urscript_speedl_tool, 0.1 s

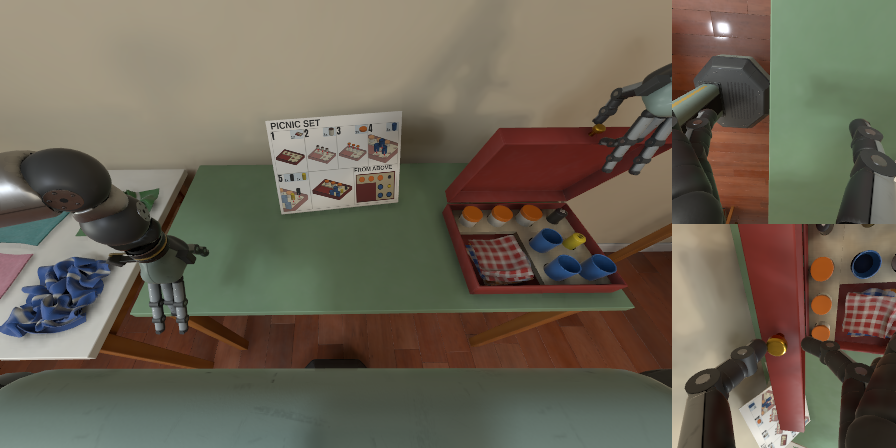R 578 301 466, 1 93 38, -1 38 -93, 33, tips 0 -26 145, 23 102 130, 0 25 146, -23 95 136. L -323 517 210, 0 100 -1, 0 1 100, 126, tips 0 76 144, 23 -103 129, 0 -74 146, -23 -103 129. Base. Head 0 54. Camera 670, 0 81 58, 100 0 0

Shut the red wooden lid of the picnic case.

speedl(in_tool([-0.007, 0.042, -0.007, 0.15, 0.01, 0.01]), a=5) # right
rq_move(189) # right
set_thumb([0.000, 0.000, 0.000]) # right
set_index([0.000, 0.000, 0.000]) # right
set_middle([0.000, 0.000, 0.000]) # right
set_ring([0.000, 0.000, 0.000]) # right
speedl(in_tool([0.000, 0.000, 0.000, 0.00, 0.00, 0.00]), a=5) # left
rq_move(0) # left
set_thumb([0.000, 0.000, 0.000]) # left
set_index([0.000, 0.000, 0.000]) # left
set_middle([0.000, 0.000, 0.000]) # left
set_ring([0.000, 0.000, 0.000]) # left
set_base([0.000, 0.000, 0.00])
set_head([0.00, 0.00])
